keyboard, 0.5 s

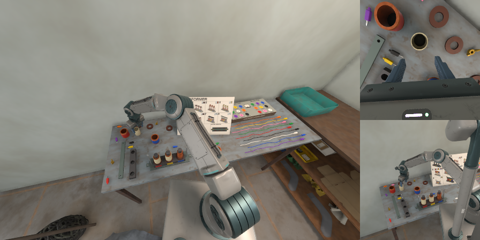R -310 706 537, -12 99 10, 61 0 79, 63. Base. Head 6 49. Camera 810, 0 75 66, 100 0 0

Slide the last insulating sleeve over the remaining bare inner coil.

> a24 f8 w21 q4
